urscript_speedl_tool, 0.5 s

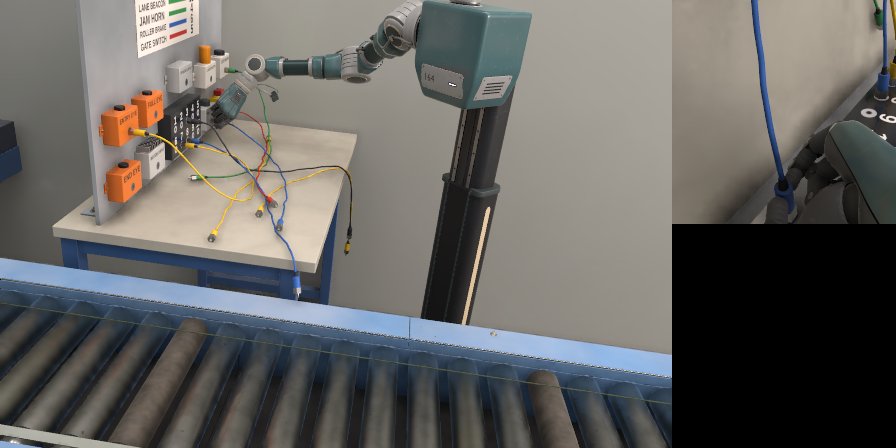R -340 573 1887, -68 67 31, -5 37 -93, 1, tips 22 37 106, 18 61 108, 7 45 63, -10 43 55, -22 42 51. Base. Camera 1486, 4 43 90, 100 -9 0

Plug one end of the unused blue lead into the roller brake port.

speedl(in_tool([0.000, 0.000, -0.013, 0.00, 0.00, 0.00]), a=5)
rq_move(238)
set_thumb([0.003, -0.032, 0.013])
set_index([-0.005, 0.035, 0.013])
set_middle([0.000, 0.000, 0.000])
set_ring([0.000, 0.000, 0.000])
set_little([0.000, 0.000, 0.000])
set_base([0.000, 0.000, -0.002])
